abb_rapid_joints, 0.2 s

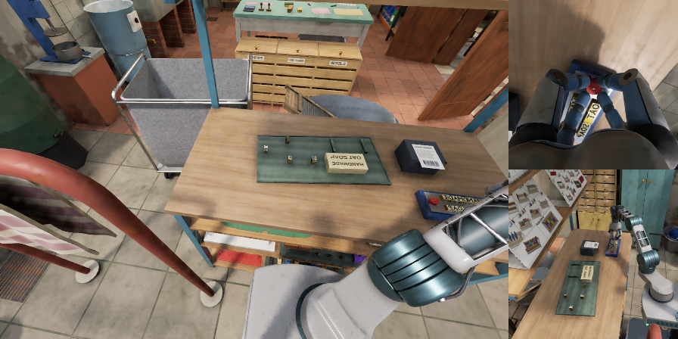R joints 51 6 46 58 0 76 147, 438 -548 58, 0 0 -100, -91 41 0, 24, tips 0 -21 157, 22 0 157, 0 22 158, -21 0 158. Torso joints 546. Base. Camera 14 174 651, 60 9 -79, 15 -99 0
MoveAbsJ [50.9,5.9,46.0,58.1,0.2,76.0,147.3], vmax, fine, tool0;
g_MoveTo 23.8;
Set_thumb [0.0,-20.6,156.9];
Set_index [22.0,0.0,157.3];
Set_middle [0.0,22.2,157.8];
Set_ring [-20.7,0.0,157.7];
Set_torso [546.5];
Set_base [0.0,0.0,0.0];

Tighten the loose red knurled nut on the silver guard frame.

MoveAbsJ [53.6,2.4,45.6,57.8,0.3,76.7,122.0], vmax, fine, tool0;
g_MoveTo 27.0;
Set_thumb [0.0,-22.5,157.0];
Set_index [23.6,0.0,157.2];
Set_middle [0.0,23.9,157.7];
Set_ring [-22.1,0.0,157.4];
